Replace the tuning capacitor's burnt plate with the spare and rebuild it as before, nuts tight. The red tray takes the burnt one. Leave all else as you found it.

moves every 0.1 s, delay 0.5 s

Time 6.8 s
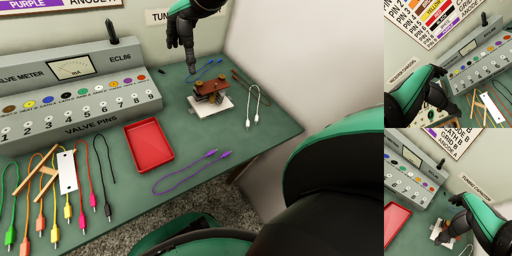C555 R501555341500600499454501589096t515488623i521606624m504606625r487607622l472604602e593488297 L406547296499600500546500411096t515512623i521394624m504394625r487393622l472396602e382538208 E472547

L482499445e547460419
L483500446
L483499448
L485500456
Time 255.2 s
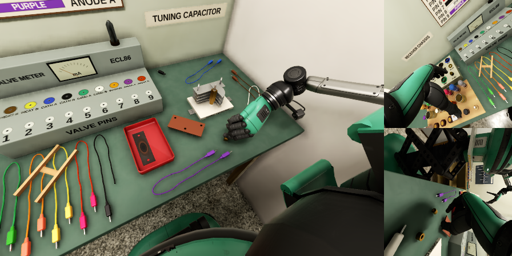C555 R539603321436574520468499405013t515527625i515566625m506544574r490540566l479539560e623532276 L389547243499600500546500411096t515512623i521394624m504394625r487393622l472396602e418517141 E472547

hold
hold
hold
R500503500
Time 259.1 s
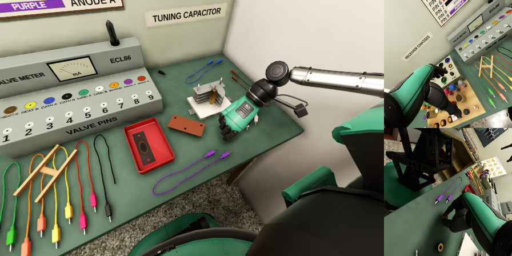C555 R539607319492599507427499432002t515535624i516559625m506545562r490543555l478542551e620532284 L389547243499600500546500411096t515512623i521394624m504394625r487393622l472396602e418517141 E472547

R501504504472526494500
R502507503476522497500
R502508503483516499500
R501510501491509500500
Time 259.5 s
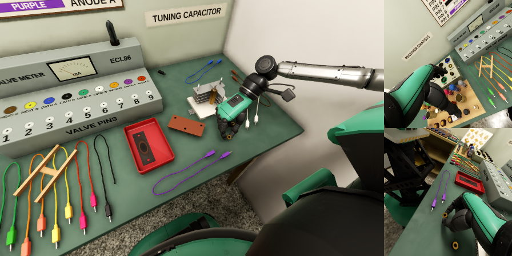C555 R540607319509595469406498466002t515535624i516559625m506545562r490543555l478542551e615534292 L389547243499600500546500411096t515512623i521394624m504394625r487393622l472396602e418517141 E472547

R501511500
R500508499
R500503500500500500500
hold
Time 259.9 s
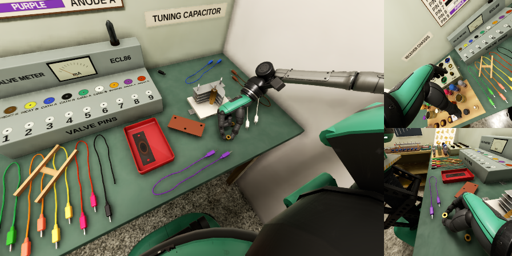C555 R540609320500576435400499499002t515535624i516559625m506545562r490543555l478542551e612536297 L389547243499600500546500411096t515512623i521394624m504394625r487393622l472396602e418517141 E472547

hold
R500502499t500506498i501493498
R500503499t500502499i500498499
Rt500499500i500501500
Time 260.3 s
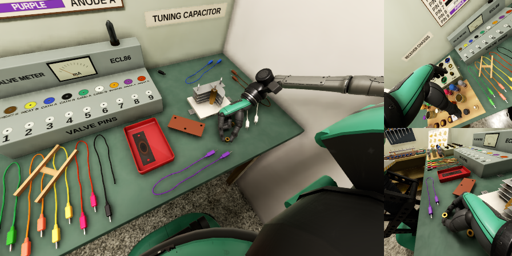C555 R540612320497573432400499504002t516535624i516559625m506545562r490543555l478542551e611537298 L389547243499600500546500411096t515512623i521394624m504394625r487393622l472396602e418517141 E472547

Rt500499500i500502500
R500502500t499499500i499503500
Rt499498500i499504500
Rt499494500i499508501m500500502r500499501l500499501
Rt498493500i499509501m500497504r500499502l501497503
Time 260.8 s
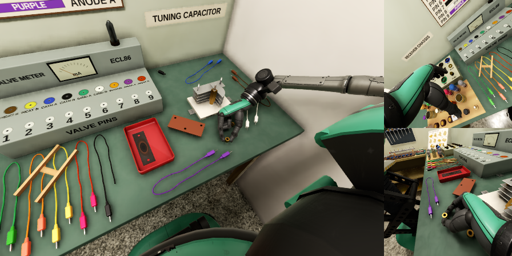C555 R539612320496572431400499504003t516534624i516558625m506545562r490543555l478542551e611537298 L389547243499600500546500411096t515512623i521394624m504394625r487393622l472396602e418517141 E472547

Rt498493500i499510501m500499505r500498506l501497506
R501501499t497494500i498509501m500499508r500499504l501499504
Ri498508501r500498506l500500502
Rt498498501i499504501m500500506r500499506l501500504
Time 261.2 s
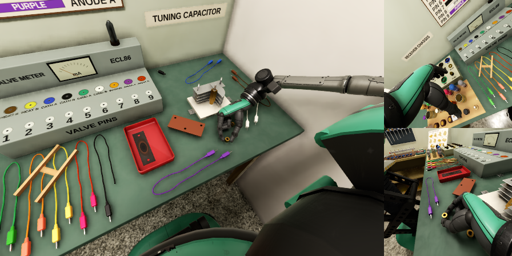C555 R539612320497572431400499504005t517532624i516560624m506545562r490543555l478542551e611538298 L389547243499600500546500411096t515512623i521394624m504394625r487393622l472396602e418517141 E472547

R500501500t499504500i500499500r500499504
Rt500509499i501493499m500500499r500501499l501500500
Rt500509498i501492498m500500497r500500497
Rt500508498r500500497
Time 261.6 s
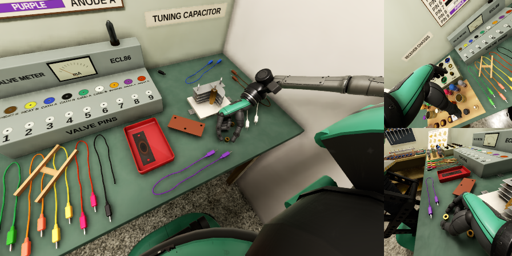C555 R539612320496572431400499505013t516526624i515566625m506543570r490541561l478539556e611537298 L389547243499600500546500411096t515512623i521394624m504394625r487393622l472396602e418517141 E472547

Rt499503499m500500497r500500497l501500498
R500499499t498493502i499507502m500500502r500500502l500500502
R500494500t497491502i498508502m500499503r500501503l500500502
R500488500t498491502l500499502
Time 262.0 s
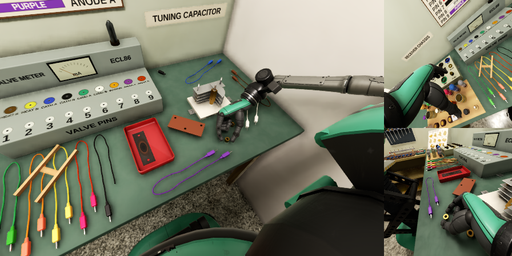C555 R539612320497573431400500504008t516530624i516563625m506543572r490540564l479539558e611537298 L389547243499600500546500411096t515512623i521394624m504394625r487393622l472396602e418517141 E472547

R500485499506502500500t499496500i499502500m500500502r500500502l500500502
R501486497514505499500t500501500i500499500
R502488495524508498500
R502490493530511496500
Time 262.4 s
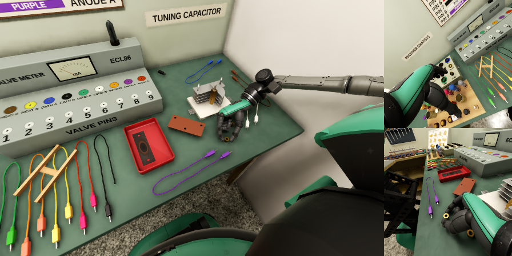C555 R539612320497573431400500504007t516531624i516563625m507543571r490540563l479539557e611537298 L389547243499600500546500411096t515512623i521394624m504394625r487393622l472396602e418517141 E472547

R501491493533512495500
R500493493531511494500
R499495494526509494500
R498497496519507495500
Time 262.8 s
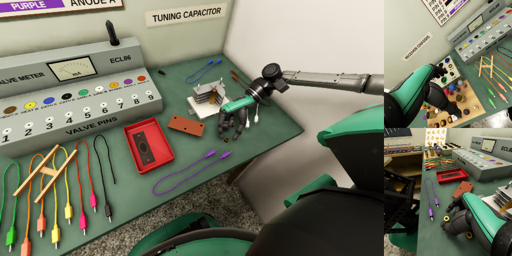C555 R540607319495581441400500509014t514526625i515567625m507543574r490540566l478539559e615534293 L389547243499600500546500411096t515512623i521394624m504394625r487393622l472396602e418517141 E472547

R499498498513504497500e503494484
R500499498508502498500
R500499499504501499500
hold
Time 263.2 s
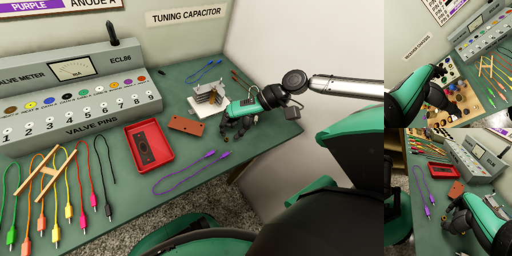C555 R540605318495598482403500524013t514527625i515567626m507543574r490540566l478539560e624526274 L389547243499600500546500411096t515512623i521394624m504394625r487393622l472396602e418517141 E472547

hold
hold
Rt500498500i500504501m499501503
Rt500487502i501514502m499503517
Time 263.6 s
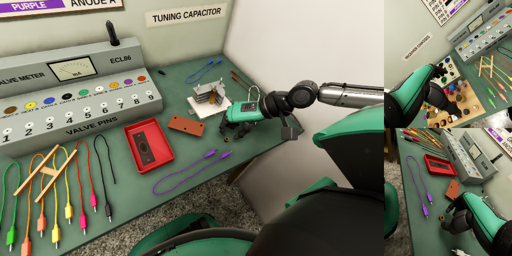C555 R540604318499600499404499530013t514527625i515567626m507543574r490540566l478539560e625523266 L389547243499600500546500411096t515512623i521394624m504394625r487393622l472396602e418517141 E472547

Rt500474501i503525501m498521540
Rt501469499i506530499m498544547
Rt501476498i506521498m500552533
Rt501486498i506512498m502538512
Rt500492498i503506498
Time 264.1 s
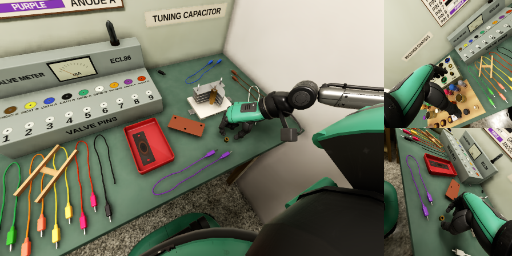C555 R540604318499600499405499530015t514526625i515569626m506543576r490540566l478539560e625523266 L389547243499600500546500411096t515512623i521394624m504394625r487393622l472396602e418517141 E472547

Rm501512499
Ri501503499
Rt500503501i501495501m500497499
Rt500509501i500488501m500489499
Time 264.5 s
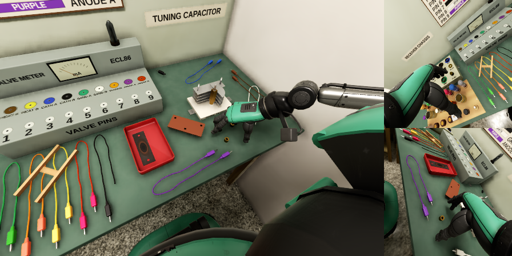C555 R540604318499600499405499530087t515493625i521600626m505589626r490540566l478539560e625523266 L389547243499600500546500411096t515512623i521394624m504394625r487393622l472396602e418517141 E472547

R500500500t500511501i500486501m500489500
Rt500512500i500489500m500488500
Rt500511500i500489500m500488500
Rt500512500i500489500m500488500
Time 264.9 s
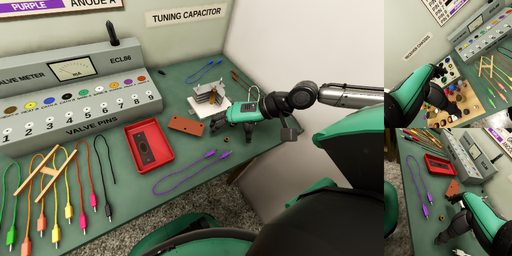C555 R540604318499600499405499530096t515488623i524606624m506605626r490540566l478539560e625523266 L389547243499600500546500411096t515512623i521394624m504394625r487393622l472396602e418517141 E472547

Rt500513500i500489500m500488500
R500500500t500512500i500489500m500488500
Rt500511500i500488500m500488500
Rt500510500i500487500m500488500
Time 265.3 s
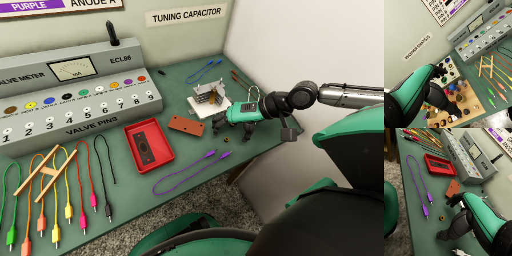C555 R540604318499600499405499530073t515501624i524590626m506590625r490540566l478539560e625523266 L389547243499600500546500411096t515512623i521394624m504394625r487393622l472396602e418517141 E472547

Rt500510500i500494500m500495500
Rt500510500i500494500m500495500
Rt500502499i500497499
Rt500505499i499493499m500494499r500500497l501500498
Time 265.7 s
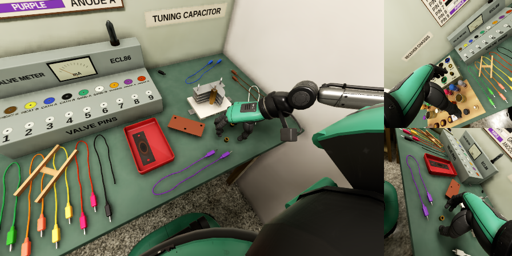C555 R540604318499600499405499530043t515516624i524575626m506574625r490540566l478539560e625523266 L389547243499600500546500411096t515512623i521394624m504394625r487393622l472396602e418517141 E472547

Rt499500500i500499500m501500500r500500501l501500500
Rt500504500i500499500m500499500r500500499
Rt500500501i500502500m500501500r500500501l500500501
R500500500t500502500i500499500m500499500
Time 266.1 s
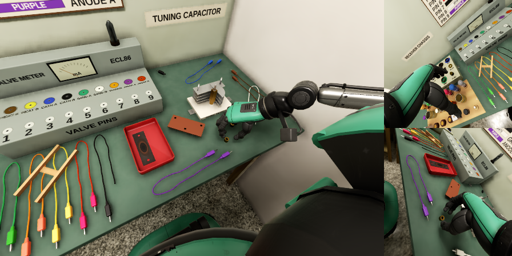C555 R540604318499600499405499530022t515528625i524565626m506565625r490540566l478539560e625523266 L389547243499600500546500411096t515512623i521394624m504394625r487393622l472396602e418517141 E472547

R500501501t500500501i500501500m500501500r500500501
Rt500501500
Rm500501500
R500501500
R500502500
Rt500499500
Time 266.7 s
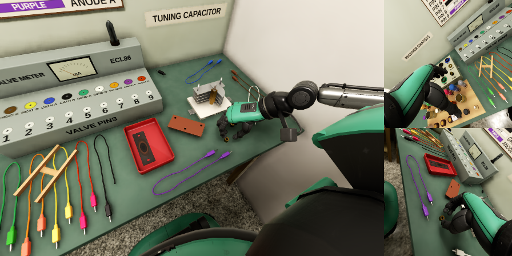C555 R540604318499600499405499530017t515530624i523562625m506563625r490540566l479539559e625523266 L389547243499600500546500411096t515512623i521394624m504394625r487393622l472396602e418517141 E472547

R500501501
R500501501
hold
R500501500
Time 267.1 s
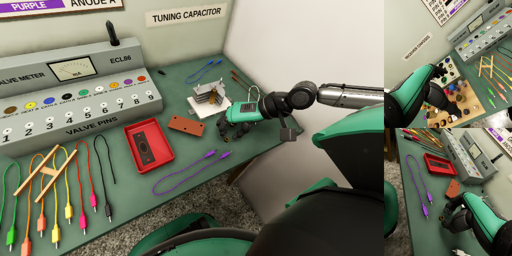C555 R540604318499600499405499530017t515531625i523563625m506564625r490540566l479539559e625523266 L389547243499600500546500411096t515512623i521394624m504394625r487393622l472396602e418517141 E472547

R500501500
R500501500
R500501500
hold
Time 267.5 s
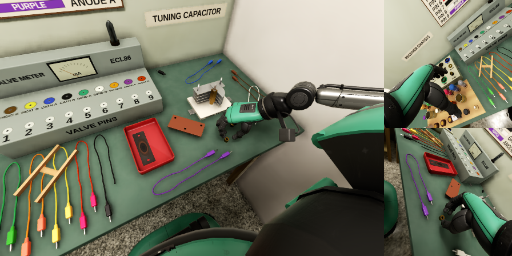C555 R540605318499600499405499530018t515530625i523563625m506564625r490540566l479539559e625523267 L389547243499600500546500411096t515512623i521394624m504394625r487393622l472396602e418517141 E472547

R500501500
hold
hold
R500500501
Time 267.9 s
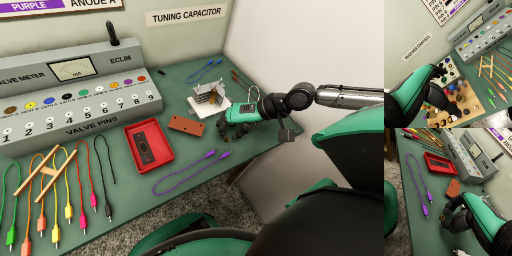C555 R540606318499600499405499530018t515530625i523563625m506564625r490540566l479539559e625523267 L389547243499600500546500411096t515512623i521394624m504394625r487393622l472396602e418517141 E472547

hold
R500501500
hold
hold
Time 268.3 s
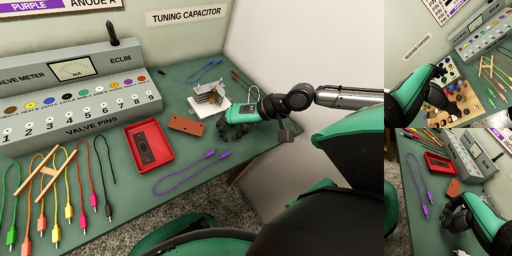C555 R540606318499600499405499530018t515530625i523563625m506564625r490540566l479539559e625523268 L389547243499600500546500411096t515512623i521394624m504394625r487393622l472396602e418517141 E472547

hold
R500503500
R500506500
R500509500
R500510500t500503500i500498500m500498500
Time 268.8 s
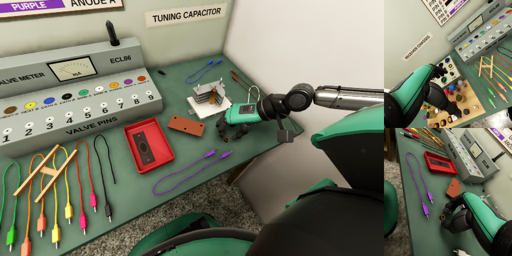C555 R540607319499600499405499530018t515530625i523563625m506564625r490540566l479539559e625523268 L389547243499600500546500411096t515512623i521394624m504394625r487393622l472396602e418517141 E472547

R500509500t500506500i500496500m500495500
R500506500
Rt500505500i500496500m500495500
Rt500501500i500496500m500495500
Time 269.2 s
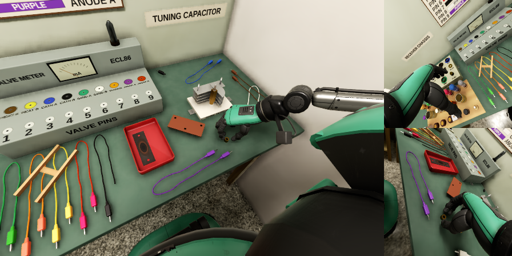C555 R540608319499600499405499530018t515530625i523563625m506564625r490540566l479539559e625523269 L389547243499600500546500411096t515512623i521394624m504394625r487393622l472396602e418517141 E472547

R500500500t500503499i500499500m500499500
Rt500508497i499499499m500499498r500500498l500500498
Rt500507498i500500499m500500499r500500497
Ri500498499m500498499l501500497
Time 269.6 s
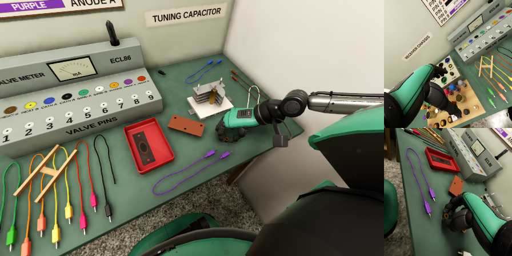C555 R540611319499600499405499530010t515534625i524560625m506559625r490540566l479539559e624524270 L389547243499600500546500411096t515512623i521394624m504394625r487393622l472396602e418517141 E472547

Ri500496499m500497499r500500497
Rl500501498
hold
Ri499498500r500501498l500501499
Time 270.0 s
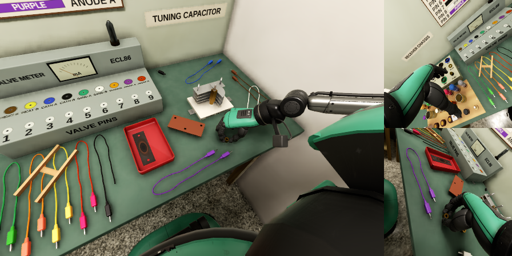C555 R540611319499600499405499530008t515536624i523559625m506559625r490540565l479539559e624524271 L389547243499600500546500411096t515512623i521394624m504394625r487393622l472396602e418517141 E472547

hold
hold
R500495500
R500489501
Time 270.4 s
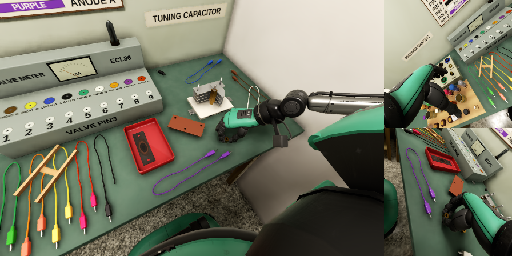C555 R540611319499600499405499530007t515536624i524559625m507559625r490540562l479540556e624524271 L389547243499600500546500411096t515512623i521394624m504394625r487393622l472396602e418517141 E472547

R498479503500501500500
R495471508500502500500
R488465519500505500500
R482463530500507500500
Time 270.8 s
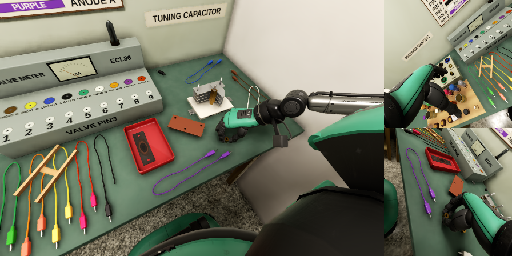C555 R540611319499600499405499530007t515536624i524559626m507559625r490541560l479540555e624524271 L389547243499600500546500411096t515512623i521394624m504394625r487393622l472396602e418517141 E472547

R477466538500509500500
R475471543500510500500
R473477545500511500500
R473481547500511500500i500497499l500500499
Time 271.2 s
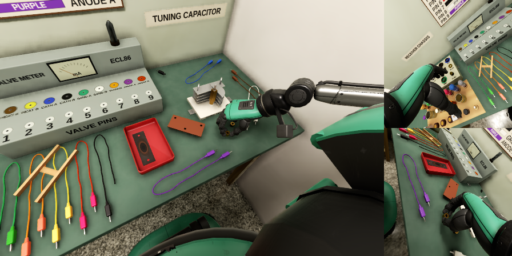C555 R538602321499600499405499532007t515536624i524559626m507559625r490541560l479540555e625523268 L389547243499600500546500411096t515512623i521394624m504394625r487393622l472396602e418517141 E472547

R473485546500511500500t500506498i499496498r500501499
R474489543501511500500m499496499
R479496535501509500500t500507498i499497499r499501498l500500499
R484501526501507500500m500497499
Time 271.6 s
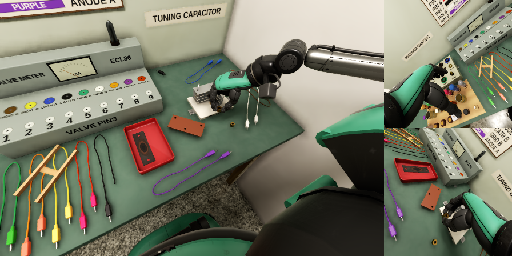C555 R529589336499600499410500543007t515536624i524559626m507559625r490541560l479540555e622526279 L389547243499600500546500411096t515512623i521394624m504394625r487393622l472396602e418517141 E472547

R491504516
R495505508501502500500
hold
hold
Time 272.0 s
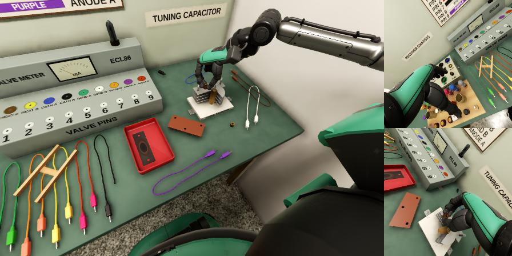C555 R518584354499600499418500557007t515536624i523558625m506558625r490542560l478540554e613532296 L389547243499600500546500411096t515512623i521394624m504394625r487393622l472396602e418517141 E472547

R501500500
hold
hold
hold
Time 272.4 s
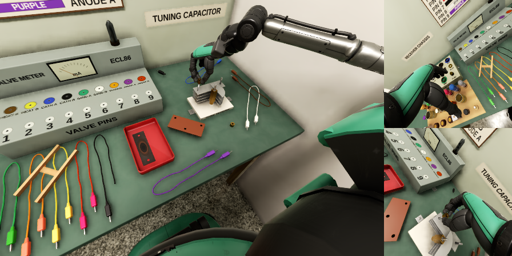C555 R515585360499600499421500561007t515537624i523559625m506558625r490542558l478541553e608535302 L389547243499600500546500411096t515512623i521394624m504394625r487393622l472396602e418517141 E472547

R500501499500500502500
R500503499501500503500
R501504499
R500504499
R500504500
R500505500
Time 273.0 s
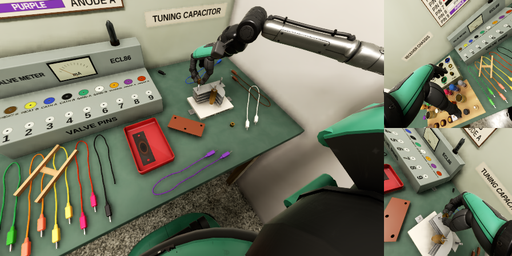C555 R515586360499600499421500561007t515537624i523559625m506558625r490542558l478541553e608535302 L389547243499600500546500411096t515512623i521394624m504394625r487393622l472396602e418517141 E472547

R500507500
R500510500
R500511500
R500511500
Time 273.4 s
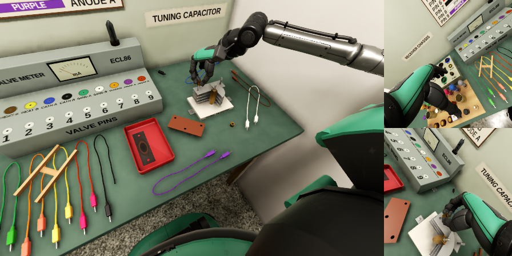C555 R515587360497600500421497561007t515537624i523559625m506558625r490542558l478541553e609535301 L389547243499600500546500411096t515512623i521394624m504394625r487393622l472396602e418517141 E472547

R500508500t500505499i500496499
R500505500
hold
hold
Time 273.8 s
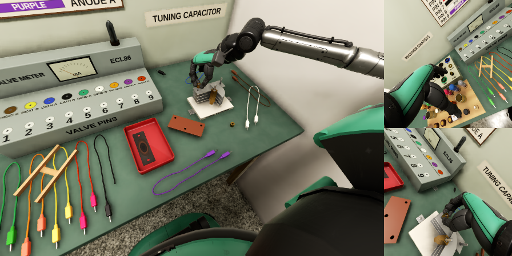C555 R515591360497600500421497561007t515537624i523559625m506558625r490542558l478541553e608536301 L389547243499600500546500411096t515512623i521394624m504394625r487393622l472396602e418517141 E472547

hold
R500500500t500503499i499499499m500498499
Rt500500499i500501500m500499500
Rt500499500m500501500
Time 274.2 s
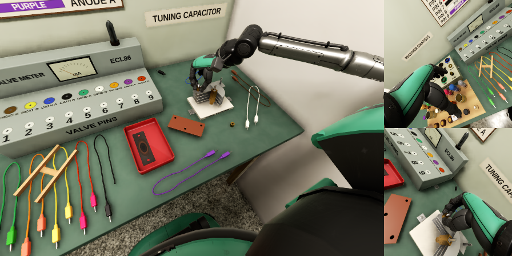C555 R515594360497600500421497561007t515536625i524558625m506558625r490542558l478541553e608537302 L389547243499600500546500411096t515512623i521394624m504394625r487393622l472396602e418517141 E472547

R500499500t500498500i500502500m500502500
Rt500498500i500502500m500503500
Rt500497500i500503500m500503500
Rt500496500i500503500m500503500r500500502l500500501
Rt500497500r500499504l500500502
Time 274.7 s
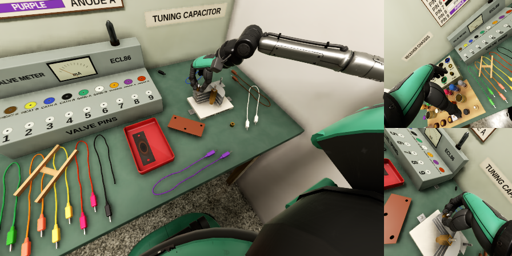C555 R515594360497600500421497561008t515535625i524559625m507558625r490542558l478541553e608537302 L389547243499600500546500411096t515512623i521394624m504394625r487393622l472396602e418517141 E472547

Rr500499505
R500497500m500501500r500499504l500500502
R500493500r500499503
R500486500r500500502l500500502
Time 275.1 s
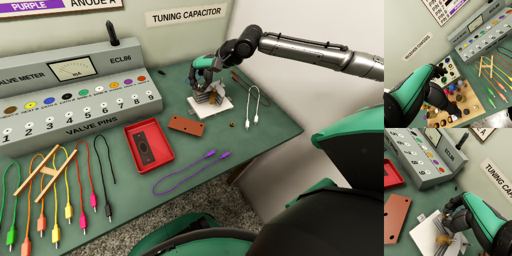C555 R515594360497600500421497561013t515533624i524561625m507561625r490542558l478541553e608537302 L389547243499600500546500411096t515512623i521394624m504394625r487393622l472396602e418517141 E472547

R500480500r500500502
R502478498500498500500
R506483495500495500500l501500501
R512491491500491500500
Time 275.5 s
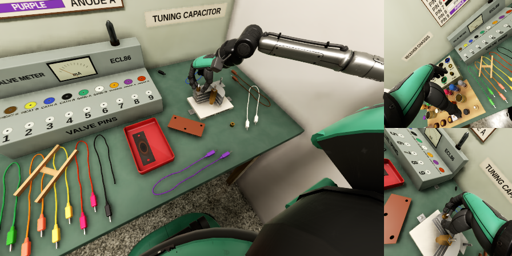C555 R515593360497600500421497561018t515530624i524563625m507563625r490541563l478540556e608537302 L389547243499600500546500411096t515512623i521394624m504394625r487393622l472396602e418517141 E472547

R518499487499487499500
R521505484499484499500l500499501
R523509482500482500500
R523511482500482500500
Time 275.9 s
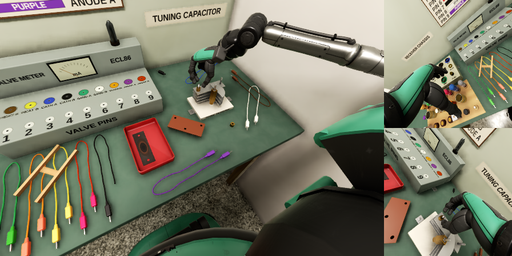C555 R515587360497600500420497560018t515530624i524563625m507563625r490540566l478540557e609535301 L389547243499600500546500411096t515512623i521394624m504394625r487393622l472396602e418517141 E472547

R524513482500482499500l501500501
R524514482500481499500l501500501
R524516482499481499500
R524517482499481499500e507499489
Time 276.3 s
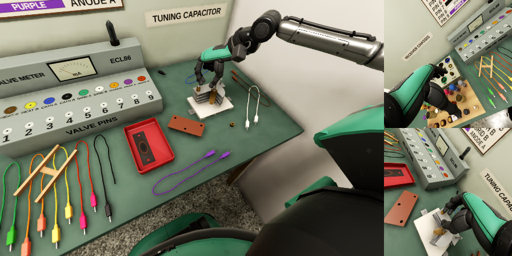C555 R521585355498600499411498546018t515530624i524563625m507563625r490540566l478540558e613533296 L389547243499600500546500411096t515512623i521394624m504394625r487393622l472396602e418517141 E472547

R524519482500481499500e506501490
R523519482500482500500
R521519483500483500500
R519520485500485499500
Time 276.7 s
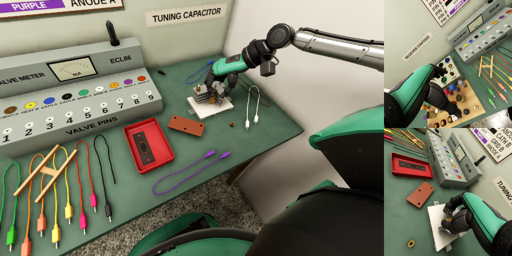C555 R531590348498600500403498522018t515530624i524563625m507563625r490540566l479539559e617530289 L389547243499600500546500411096t515512623i521394624m504394625r487393622l472396602e418517141 E472547

R514518489500488499500
R510515493500492499500
R505511496500496500500
R502506498
